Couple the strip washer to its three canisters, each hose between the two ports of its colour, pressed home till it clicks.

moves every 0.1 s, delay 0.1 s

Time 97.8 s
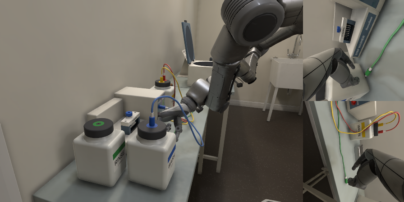C519 R593589544513575565401506512016t515528634i517574635m507548580r489544571e671525570 L515596407481576438595500470017t515472634i516425635m507453580r489457571e557493367

R487513560500520505500e499499500
R485512550500516504500e494501498
R486510538500512503500
R490505523500507502500
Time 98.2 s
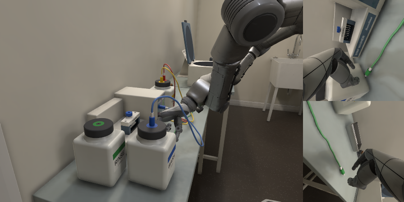C519 R589595567526576559408501538016t515528634i517574635m507548580r489544571e671524570 L515596407481576438595500470017t515472634i516425635m507453580r489457571e557492367

R495502510500503501500
hold
R500499499
hold
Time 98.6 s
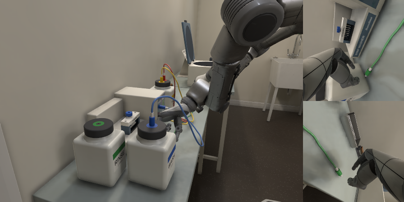C519 R587596572528577558410500543016t515528634i517574635m507548580r489544571e670524569 L515596407481576438595500470017t515472634i516425635m507453580r489457571e557493367

hold
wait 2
R500498497 L500499498
L500500497
hold
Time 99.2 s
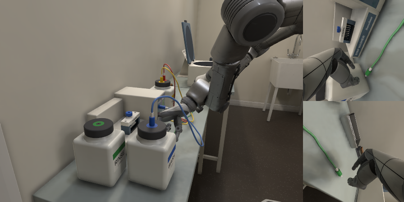C519 R587596571527577558409500542016t515528634i517574635m507548580r489544571e670525569 L515596406481576438595500470017t515472634i516425635m507453580r489457571e557493367

hold
hold
R500511499 L501511499
R500523499501500500500 L501523499
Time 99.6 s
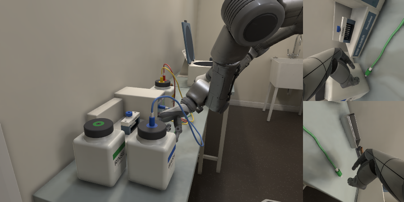C519 R587597572527577558409500543016t515528634i517574635m507548580r489544571e670525569 L515597406481576438595500470017t515472634i516425635m507453580r489457571e557494367

R500531498 L501531499501501500500
R499532499e493516489 L501532500501501501500e505526509
R500525499 L501525499e505522507
R501513499 L501514500e505518501
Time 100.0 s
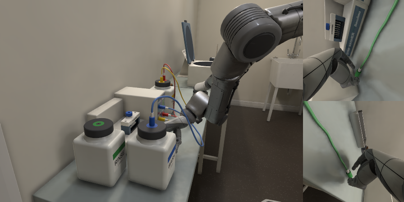C519 R586610571528576559409500543016t515528634i517574635m507548580r489544571e668532565 L515610406480576439595500470017t515472634i516425635m507453580r489457571e559504370

R501505499500500501500 L501505499e504513495
R502504499 L502504498e503509496
Rt500501500 Lt500496499i501506499r500500499e502507497
Rt500508499i501492499m500499498r500500498 Lt501489497i502513497m500500497r500500497
